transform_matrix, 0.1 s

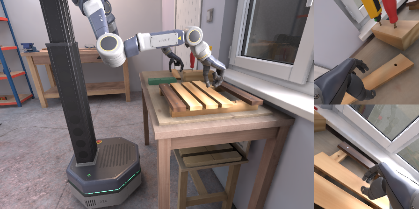R 595 -361 858, 2 4 -100, 100 3 2, 15, tips 15 32 124, 23 62 126, 6 62 125, -10 40 65, -21 39 59. L 577 203 814, 0 0 -100, -99 15 0, 61, tips 15 -9 125, 23 -84 126, 6 -84 125, -10 -40 66, -21 -39 59. Base. Camera 249 -1036 1065, 13 91 -39, 99 -15 -2
right matrix: -0.033 0.999 0.016 0.595 0.999 0.032 0.044 -0.361 0.043 0.017 -0.999 0.858; gripper: 0.015; thumb: 0.015 0.032 0.124; index: 0.023 0.062 0.126; middle: 0.006 0.062 0.125; ring: -0.010 0.040 0.065; little: -0.021 0.039 0.059
left matrix: -0.146 -0.989 -0.002 0.577 -0.989 0.146 0.003 0.203 -0.003 0.002 -1.000 0.814; gripper: 0.061; thumb: 0.015 -0.009 0.125; index: 0.023 -0.084 0.126; middle: 0.006 -0.084 0.125; ring: -0.010 -0.040 0.066; little: -0.021 -0.039 0.059
base: 0.000 0.000 0.000

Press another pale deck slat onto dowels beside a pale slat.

right matrix: -0.034 0.999 0.015 0.594 0.998 0.033 0.045 -0.309 0.045 0.017 -0.999 0.857; thumb: 0.015 0.032 0.125; little: -0.021 0.039 0.060
left index: 0.023 -0.085 0.126
